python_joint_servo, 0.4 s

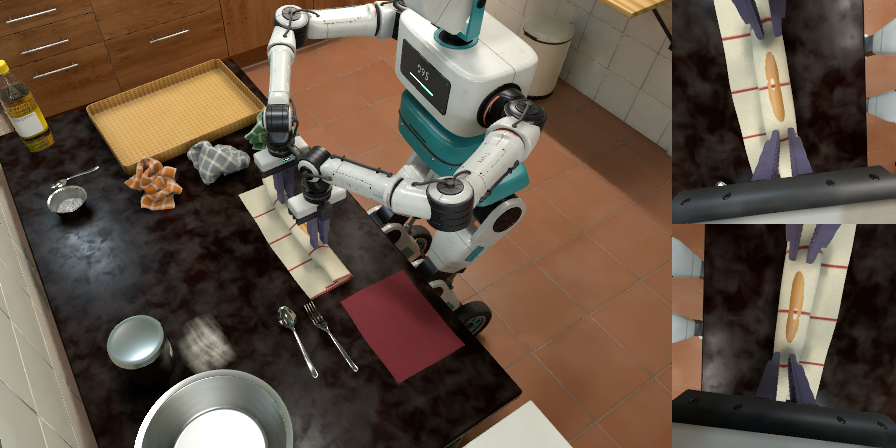R joints 96 16 -104 81 -83 79 -31, 500 -49 811, 0 0 -100, 100 9 0, 15. L joints 94 29 -101 92 93 -81 -23, 486 124 811, 0 0 -100, -100 -9 0, 15. Torso joints 275. Base. Camera 834 911 1897, -29 -57 -77, -89 45 0
right.servo_j([1.667, 0.271, -1.807, 1.412, -1.445, 1.381, -0.548])
right.gripper.move(0.015)
left.servo_j([1.644, 0.513, -1.764, 1.605, 1.631, -1.412, -0.402])
left.gripper.move(0.015)
torso.move(0.275)
base.move(0.000, 0.000, 0.000)

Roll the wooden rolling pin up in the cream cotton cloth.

right.servo_j([1.655, 0.245, -1.803, 1.336, -1.440, 1.387, -0.595])
left.servo_j([1.632, 0.492, -1.759, 1.538, 1.634, -1.415, -0.449])
left.gripper.move(0.016)
